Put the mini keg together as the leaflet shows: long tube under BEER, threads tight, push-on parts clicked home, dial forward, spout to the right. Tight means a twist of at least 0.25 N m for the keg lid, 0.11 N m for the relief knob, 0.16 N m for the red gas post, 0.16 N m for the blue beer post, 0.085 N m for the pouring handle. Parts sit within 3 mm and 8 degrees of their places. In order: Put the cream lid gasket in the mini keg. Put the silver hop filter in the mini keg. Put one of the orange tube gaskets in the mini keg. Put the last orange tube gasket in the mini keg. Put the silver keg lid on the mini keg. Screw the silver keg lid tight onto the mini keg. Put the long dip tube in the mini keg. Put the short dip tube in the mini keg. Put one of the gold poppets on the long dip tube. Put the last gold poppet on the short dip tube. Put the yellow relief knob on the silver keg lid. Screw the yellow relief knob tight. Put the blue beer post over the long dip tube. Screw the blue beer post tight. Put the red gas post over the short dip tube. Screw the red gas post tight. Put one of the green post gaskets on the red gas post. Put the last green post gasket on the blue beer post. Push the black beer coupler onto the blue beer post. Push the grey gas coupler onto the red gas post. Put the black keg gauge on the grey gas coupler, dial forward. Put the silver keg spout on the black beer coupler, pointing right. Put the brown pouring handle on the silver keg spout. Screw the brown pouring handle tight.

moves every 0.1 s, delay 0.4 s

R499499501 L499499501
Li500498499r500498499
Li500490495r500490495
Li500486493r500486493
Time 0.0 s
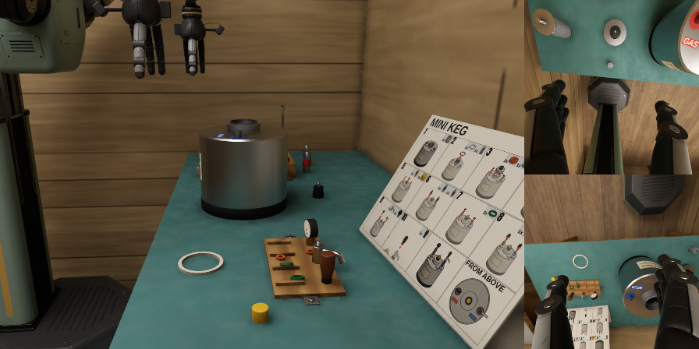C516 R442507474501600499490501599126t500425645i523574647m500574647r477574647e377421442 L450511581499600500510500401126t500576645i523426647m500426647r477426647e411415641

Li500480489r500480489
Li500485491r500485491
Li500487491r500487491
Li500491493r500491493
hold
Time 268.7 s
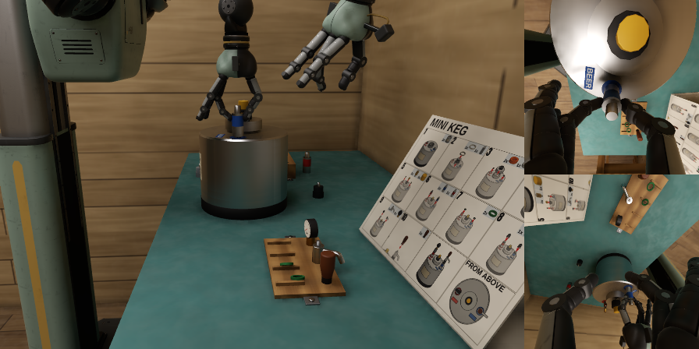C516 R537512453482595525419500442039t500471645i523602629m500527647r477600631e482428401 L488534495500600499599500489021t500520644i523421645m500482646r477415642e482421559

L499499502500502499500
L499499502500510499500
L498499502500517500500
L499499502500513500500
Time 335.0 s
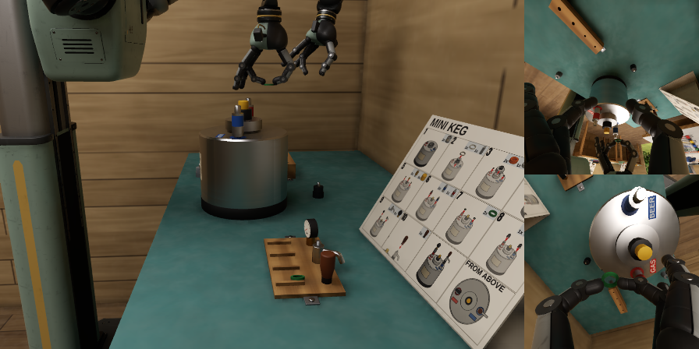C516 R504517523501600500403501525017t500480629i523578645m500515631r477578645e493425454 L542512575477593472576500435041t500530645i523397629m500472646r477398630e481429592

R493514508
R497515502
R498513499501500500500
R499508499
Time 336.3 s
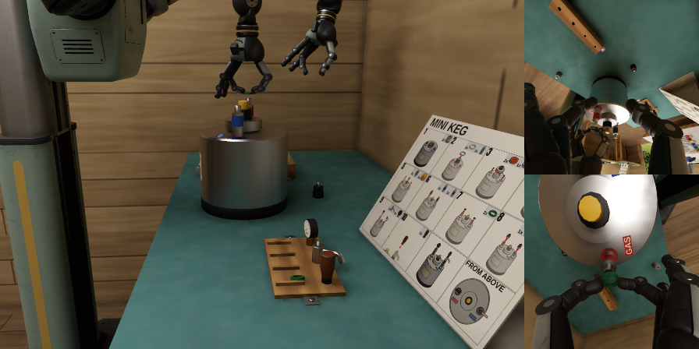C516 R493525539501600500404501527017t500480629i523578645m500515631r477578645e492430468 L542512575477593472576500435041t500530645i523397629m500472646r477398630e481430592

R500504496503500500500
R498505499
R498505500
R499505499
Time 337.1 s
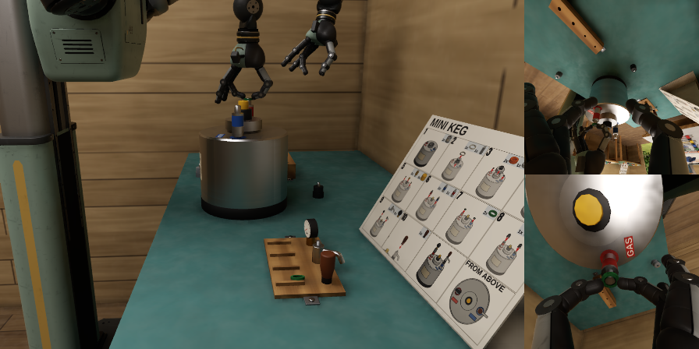C516 R494529538500600507404498527017t500480629i523578645m500515631r477578645e495434462 L542512576477593472576500435041t500530645i523397629m500472646r477398630e481430592

hold
hold
hold
hold
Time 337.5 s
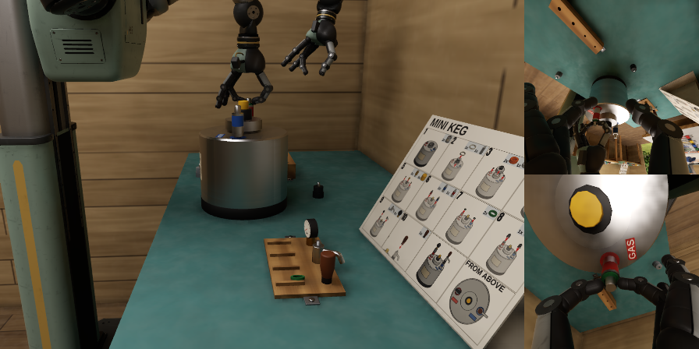C516 R494532538500600507404498527017t500480629i523578645m500515631r477578645e496435463 L542512575477593472576500435041t500530645i523397629m500472646r477398630e481430592

hold
R499500497
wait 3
Rt500502499m500496498
Rt500500501m500499500
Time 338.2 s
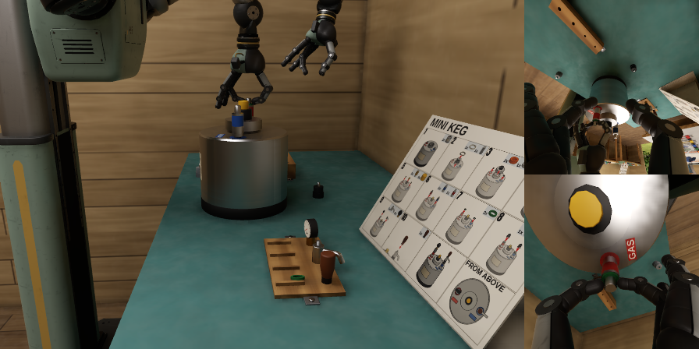C516 R494532537500600507404498527018t500480629i523578645m500516631r477578645e496435462 L542512575477593472576500435041t500530645i523397629m500472646r477398630e481430592

Rt500499500m500501500
hold
Rt500498500m500502500
Rt500498500m500502500
Rt500495500i500502499m500506500r500502499
Rt500494500i500512494m500508500r500513493
Rt500496500i500517491r500514492
Ri500514492r500514492
Ri500512491m500501500r500513491
Rr500511492
Ri500507494r500508494
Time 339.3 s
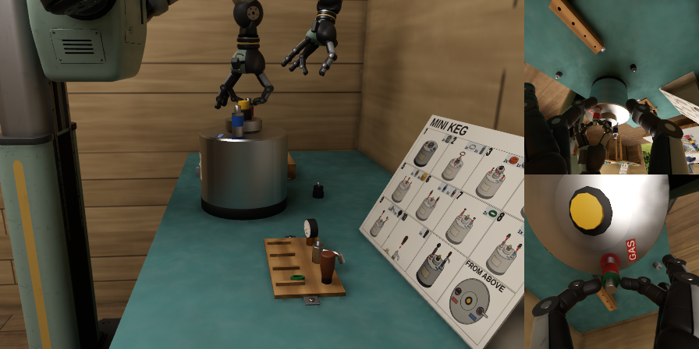C516 R494532537500600507404498527031t500475629i523588640m500523631r477587640e496436462 L542512575477593472576500435041t500530645i523397629m500472646r477398630e481430592

hold
hold
Ri500502499r500502498
R499495499r500502498
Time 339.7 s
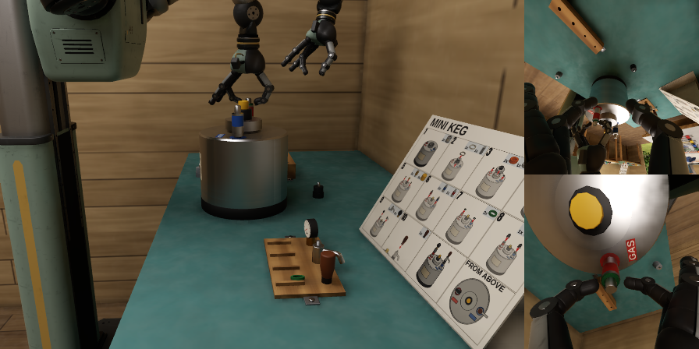C516 R494532537500600507404498527033t500474629i523599632m500524631r477601631e496435462 L542512575477593472576500435041t500530645i523397629m500472646r477398630e481430592

R499488498
R497485490500502500500t500504500m500496500
R494486476500504500500t500505500m500495500
R493489462500505500500t500505500m500495500r500502498e501491466
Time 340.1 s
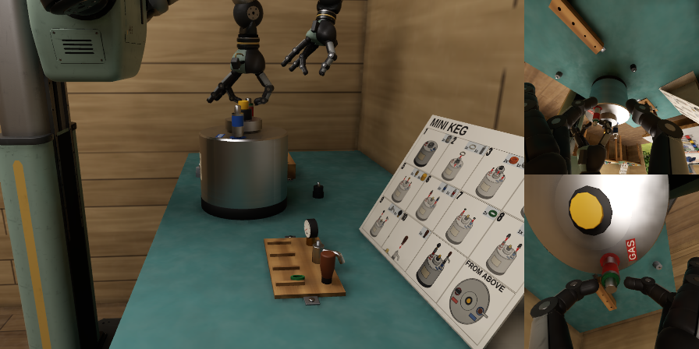C516 R494531537500600507404498527033t500474629i523602630m500524631r477601631e496435462 L542512575477593472576500435041t500530645i523397629m500472646r477398630e481430592

R492492452499506500500t500504500m500495500
R491494448499508501500m500495500
R491494448499508501500t500503500m500495500
R493496448499507500500t500503500m500495500
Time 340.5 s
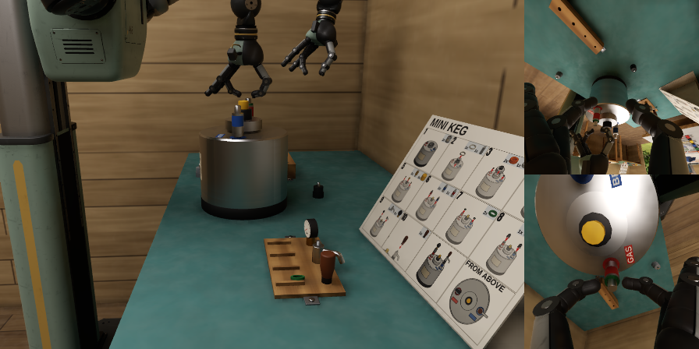C516 R492526525501600507406498533024t500478629i523601631m500519631r477600631e496431452 L542512575477593472576500435041t500530645i523397629m500472646r477398630e481430592

R495499448499507500500t500504500m500495500e492501451
R499503447498507501500t500504500m500496500e489502452
R503506448498507501500t500505499
R507509449499508500500t500505499
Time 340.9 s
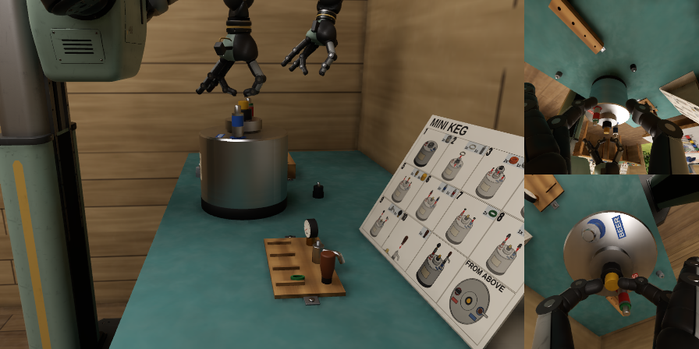C516 R489524505501600506409498542016t500481630i523601631m500514631r477600632e495430431 L542512575477593472576500435041t500530645i523397629m500472646r477398630e481430592

R511512451499509500500t500505499
R514515453498509500500t500502498i500501499m500495497r500502498e483507463
R516517455498508500500t500501500i500502498m500499500e482503469
R517517456499507500500t500500499m500498499e482510470
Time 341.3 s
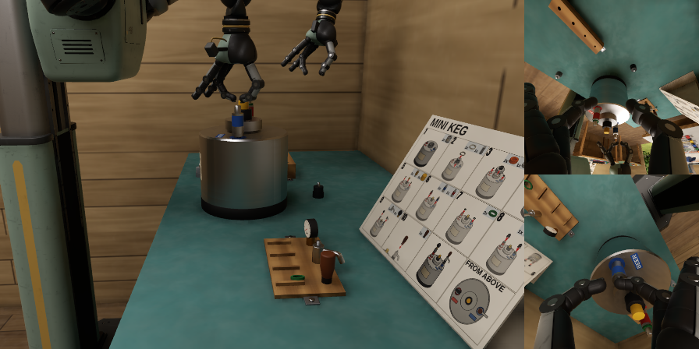C516 R490527482501600505415499552008t500485629i523601631m500511631r477600632e489433409 L542512575477593472576500435041t500530645i523397629m500472646r477398630e481430592

R518518456499507500500t500501501m500502501r500504496e483516470
R519519456499508500500i500503497r500504496e484518473
R519519456499508500500
R519519456499508500500r500503498
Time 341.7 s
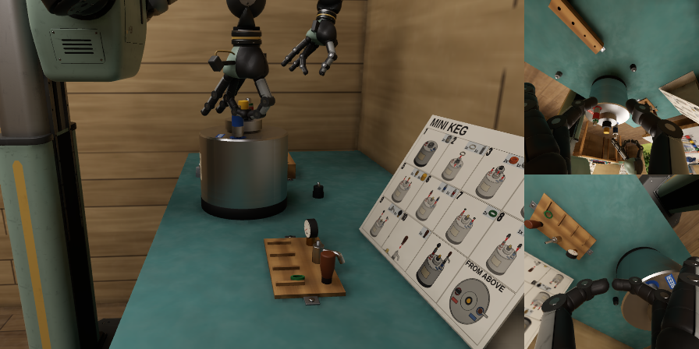C516 R497534462501600503422499563003t500487629i523601631m500508630r477599632e481437392 L542512575477593472576500435041t500530645i523397629m500472646r477398630e481430592

R518519457498508500500
R518521458498508499500r500503497
R517524460499510499500
R515526464499509500500
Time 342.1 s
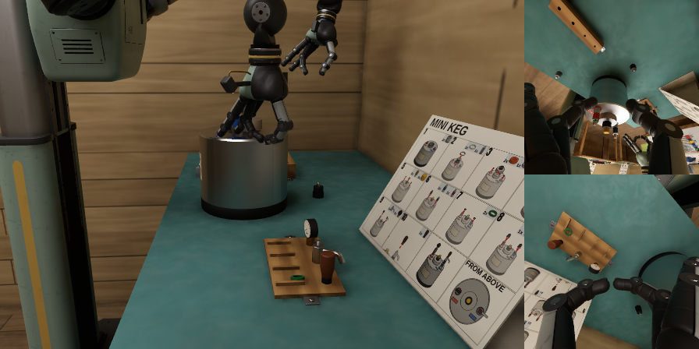C516 R507544440500600502431499573004t500488629i523601631m500510630r477600631e473446380 L542512575477593473576500435041t500530645i523397629m500472646r477398630e481430592

R512527470499506500500
R509529477499504499500
R507530482499502499500e504518501
R506531486e503523499
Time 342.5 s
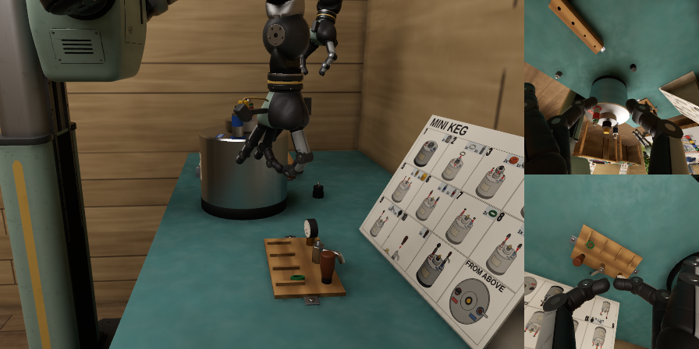C516 R514554424500600501440499580004t500488629i523601631m500510630r477602629e468453374 L542512575477593473576500435041t500530645i523397629m500472646r477398630e481430592

R504533489e505523502
R502534491e505523502
R502534494e506523504
R500530497e506516505
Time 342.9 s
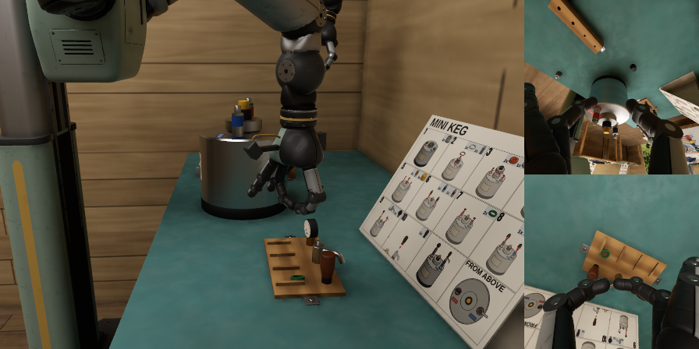C516 R518569415500600500443500582004t500488629i523601631m500510630r477603629e468461373 L542511575477593473576500435041t500530645i523397629m500472646r477398630e481430592

R500522500
R499513501
hold
R499500501
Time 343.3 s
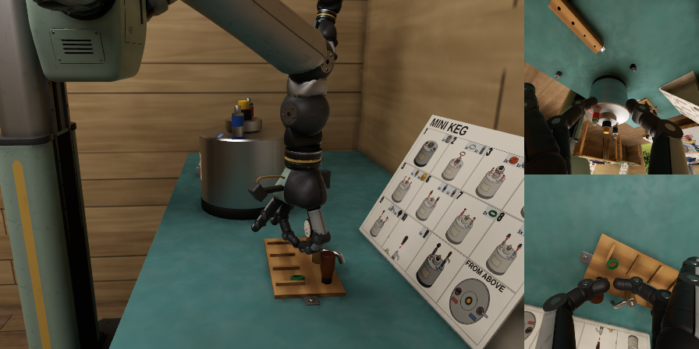C516 R519583412500600500443500583004t500488629i523601631m500510630r477603629e470470375 L542512575477593473576500435041t500530645i523397629m500472646r477398630e481430592

hold
hold
hold
hold
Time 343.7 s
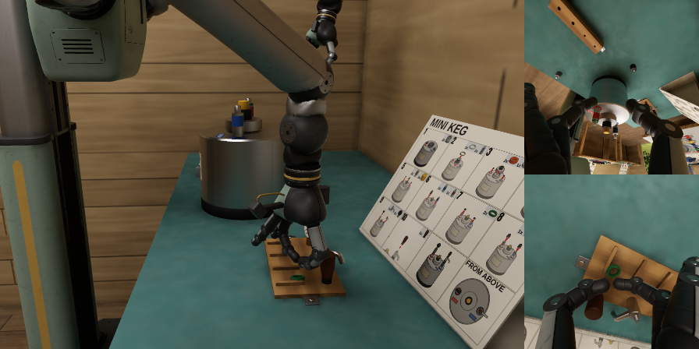C516 R519587412500600500443500582004t500488629i523601631m500510630r477603629e471472375 L542512575477593473576500435041t500530645i523397629m500472646r477398630e481430592

hold
R499498502
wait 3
R499501495500497500500
R499504490500495500500
R499508489500494500500
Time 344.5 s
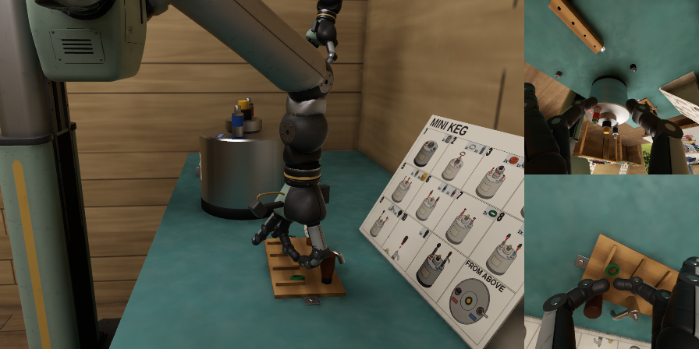C516 R519586413500600500443500582004t500488629i523601631m500510630r477603629e471472375 L542512575477593473576500435041t500530645i523397629m500472646r477398630e481430592

R499511491500495500500
R499511495500497500500
R499510499
R499505504
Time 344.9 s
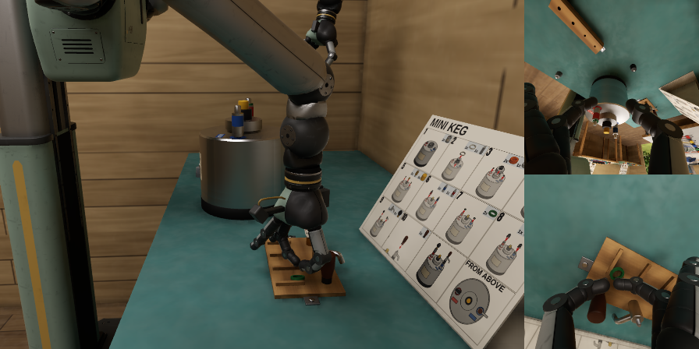C516 R519589409500600500438500578004t500488629i523601631m500510630r477603629e470472375 L542512575477593473576500435041t500530645i523397629m500472646r477398630e481430592

R499500506
R498500507
R498500508
R499500508
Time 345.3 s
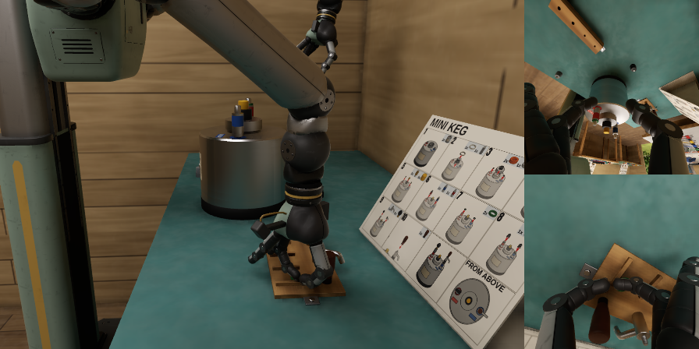C516 R519593408500600500436500577003t500488629i523601631m500509630r477603629e471474376 L542512575477593473576500435041t500530645i523397629m500472646r477398630e481430592

R499500507
R498496504
R498491502t500498500m500502500
R500486500t500494500m500506500
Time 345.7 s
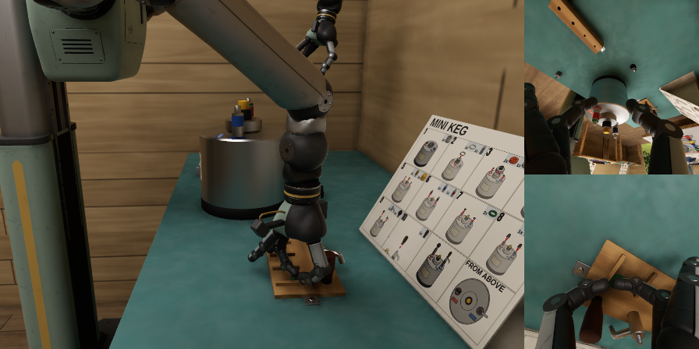C516 R519593411500600500436500577004t500488629i523601631m500510630r477603629e472475377 L542512575477593473576500435041t500530645i523397629m500472646r477398630e481430592

R500484500t500491500m500509500
R499485501t500489501m500511500
R499489501t500491501e502493501
R499493500
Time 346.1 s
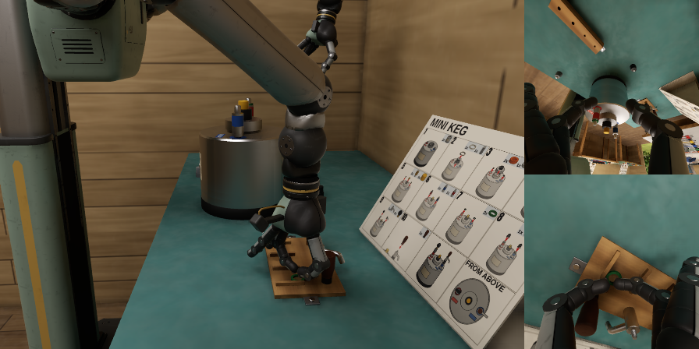C516 R519589412500600500436500577010t500486629i523601631m500513630r477603629e472474376 L542512575477593473576500435041t500530645i523397629m500472646r477398630e481430592

Rt500497499
hold
hold
hold
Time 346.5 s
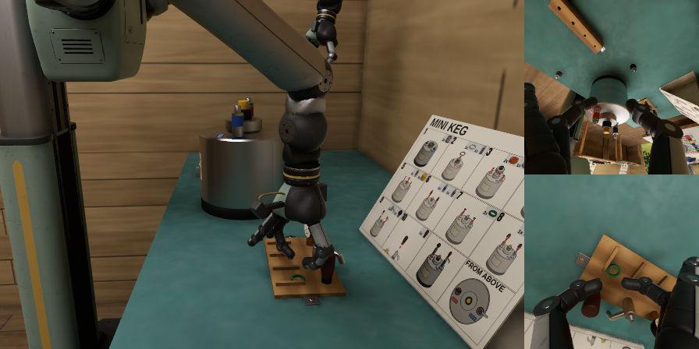C516 R519585412500600500436500577028t500476630i523601631m500522630r477603629e471471375 L542512575477593473576500435041t500530645i523397629m500472646r477398630e481430592

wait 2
R499492501
R499485501500499500500t500501500m500499500
R498483501498492503500
R496486500496483506500
R496492501494473509500
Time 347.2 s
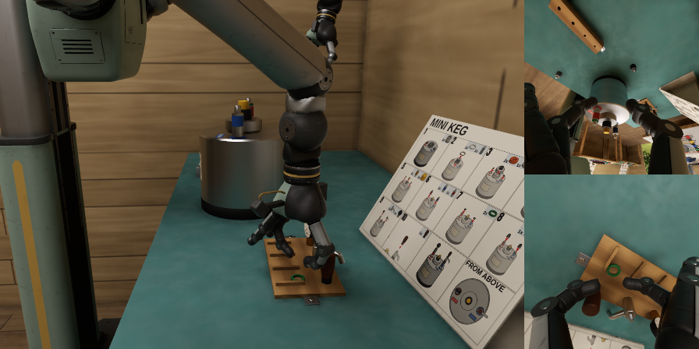C516 R519584412500600500436500577029t500476629i523601631m500523630r477603629e470470375 L542512575477593473576500435041t500530645i523397629m500472646r477398630e481430592

R495498501491465511500
R494502501488462511500e534495534
R493504501486462510500e533496536
R493504502486464507500e528498535
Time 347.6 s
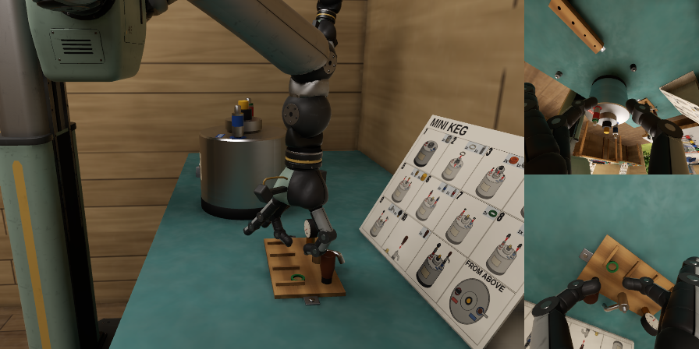C516 R518579412493600494419498559028t500477629i523601631m500522630r477603629e475467378 L542512575477593473576500435041t500530645i523397629m500472646r477398630e481430592

R493505502486467505500
R495510500490478502500
R495516500495488501500
R497520500
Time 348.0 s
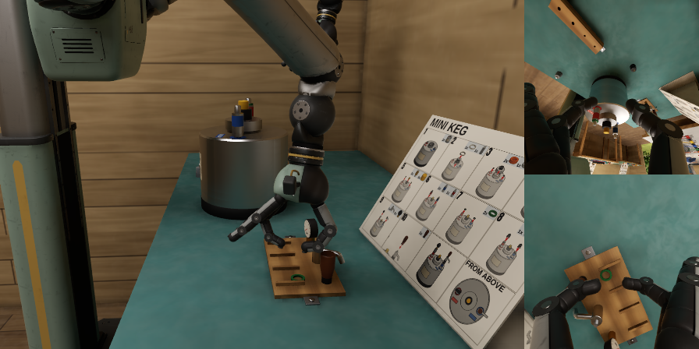C516 R515581412489594468401490507027t500477629i523601631m500522630r477603629e487466392 L542512575477593473576500435041t500530645i523397629m500472646r477398630e481430592

R499520499
R499516500
R499510500
R499507501
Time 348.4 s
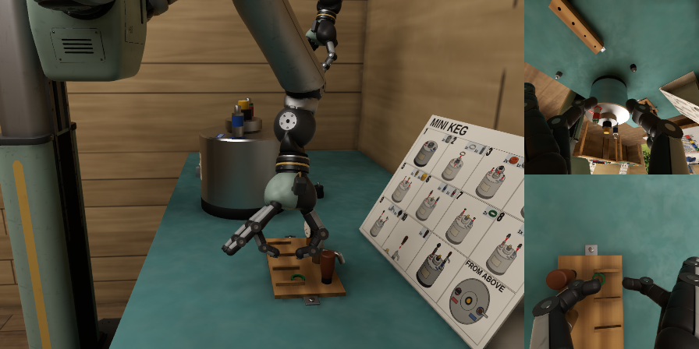C516 R514586412495590458402487485027t500477629i523601631m500522630r477603629e492469399 L542512575477593472576500435041t500530645i523397629m500472646r477398630e481429592

R499506501
R500503502
R500501504t500499501
R501501506
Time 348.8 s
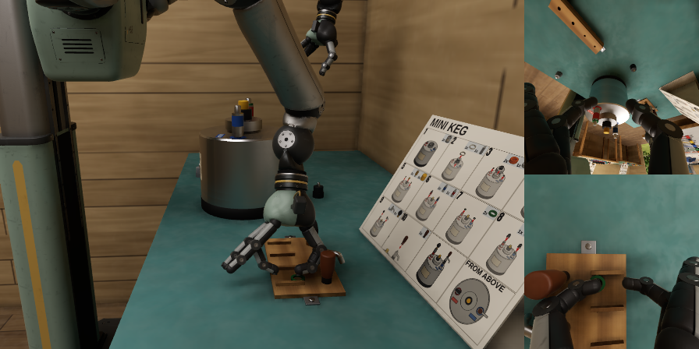C516 R514593412495590458402487485027t500477629i523601631m500522630r477603629e493473401 L542512575477593473576500435041t500530645i523397629m500472646r477398630e481429592

R502501507t500498502
R502501507
R501501507t500497502
R501501506t500496503
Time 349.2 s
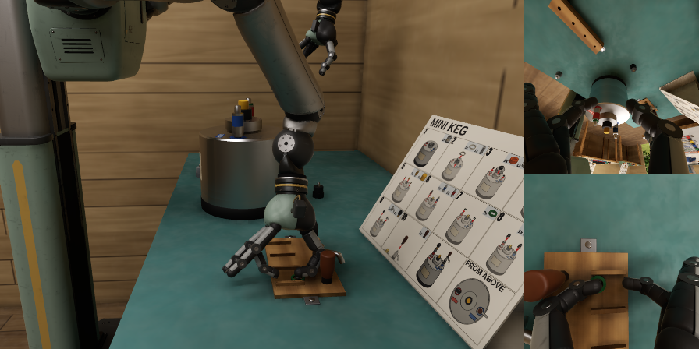C516 R515594413495590458402488486026t500478628i523601631m500522630r477603629e493474402 L542512575477593473576500435041t500530645i523397629m500472646r477398630e481429592

R502500506
R501497505t500495503
R500494503t500495503
R499488500
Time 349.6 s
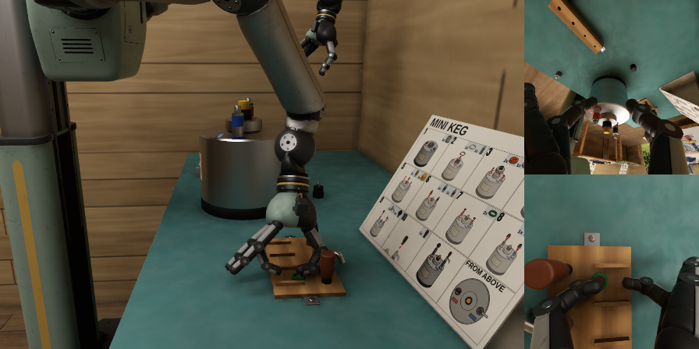C516 R515594415495590458402488486026t500478628i523601631m500522630r477603629e494474404 L542512575477593473576500435041t500530645i523397629m500472646r477398630e481430592

R499484499t500500499
R499485500t500502498
R499489500
R499494500
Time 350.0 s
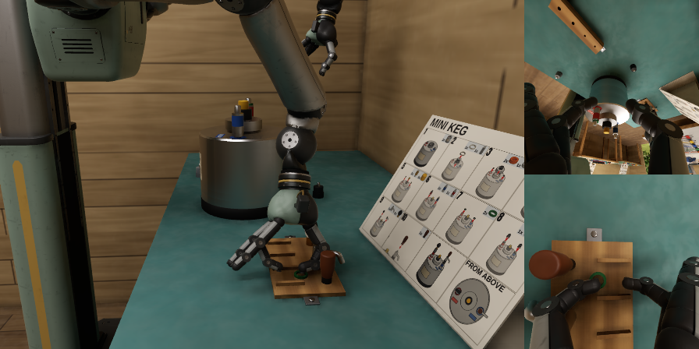C516 R516591416495590458402488485030t500474631i523601631m500522630r477603629e494473404 L542512575477593473576500435041t500530645i523397629m500472646r477398630e481430592

Rt500501500
hold
hold
hold
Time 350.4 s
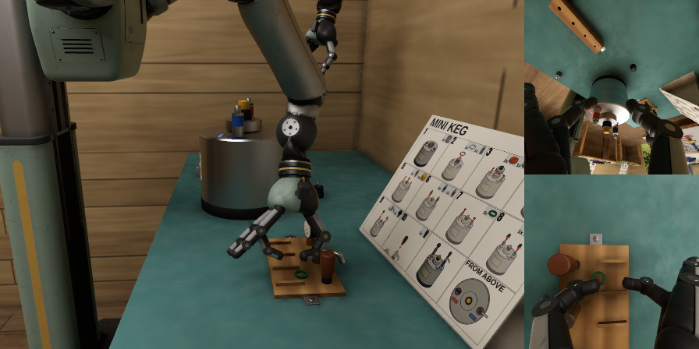C516 R516586416495591458402488485029t500475629i523601631m500522630r477603629e494470402 L542512575477593473576500435041t500530645i523397629m500472646r477398630e481429592

hold
R500497500504498499500t500498500m500502500
R502495500509496499500m500503500
R505494500518494499500e472499459
R508493500526491499500e456506444
R508496498525491499500e460507455
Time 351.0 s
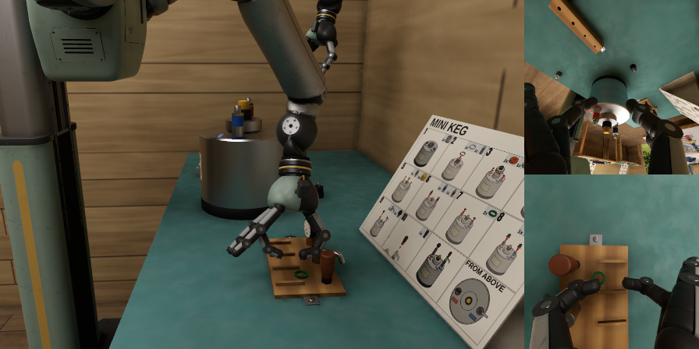C516 R516586417496591460402488484028t500476629i523601631m500522630r477603629e493470400 L542512575477593472576500435041t500530645i523397629m500472646r477398630e481429592

R508501498520493499500
R505507500511496499500
R501510501
R499507502
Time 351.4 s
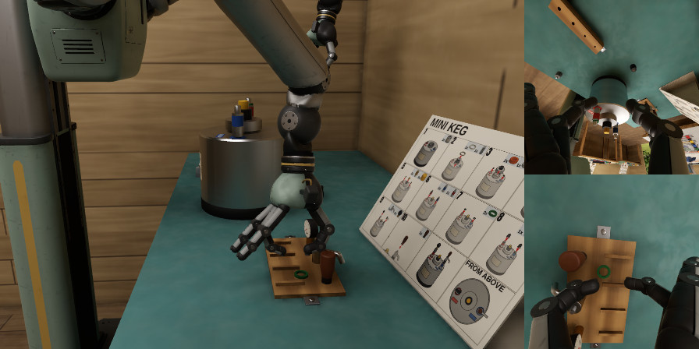C516 R519584417499599486404495472033t500474629i523601631m500524630r477603629e478470381 L542512575477593472576500435041t500530645i523397629m500472646r477398630e481430592

hold
hold
hold
hold
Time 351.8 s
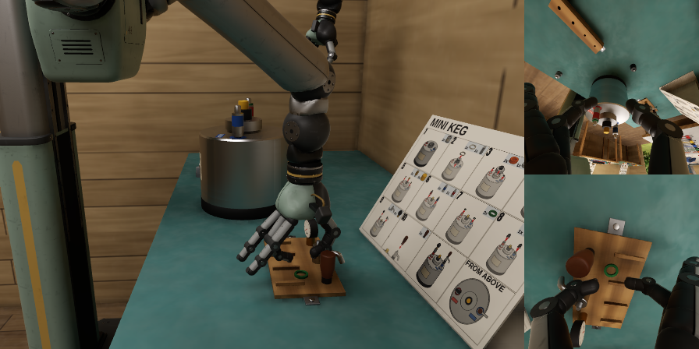C516 R521588417500600500406500467033t500474629i523601631m500525630r477603629e475472379 L542512575477593473576500435041t500530645i523397629m500472646r477398630e481430592

hold
R499503500
R499507500
R499511500
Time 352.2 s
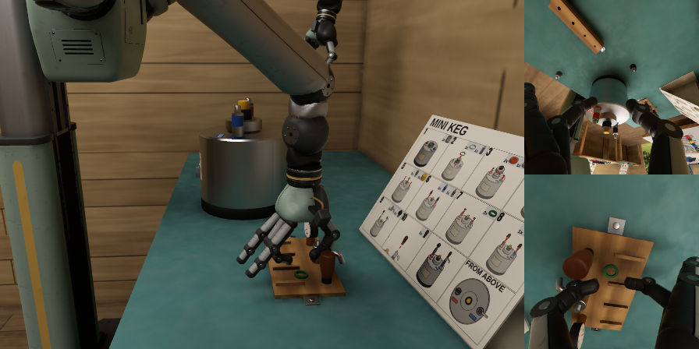C516 R521588417500600500406500467033t500474629i523601631m500525630r477603629e475472378 L542512575477593473576500435041t500530645i523397629m500472646r477398630e481430592

R499512500
R499510501
R499506501
R499502500
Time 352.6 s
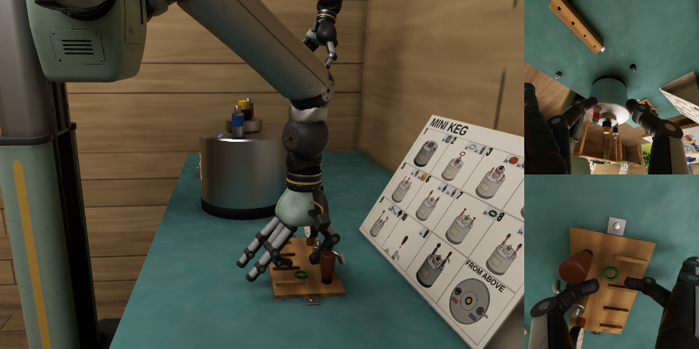C516 R521592417500600499406500467033t500474629i523601631m500525630r477603629e475474379 L542512575477593473576500435041t500530645i523397629m500472646r477398630e481430592

R499500500
hold
Rt500502500i500502498m500498500
Rt500503499m500498499r500499501
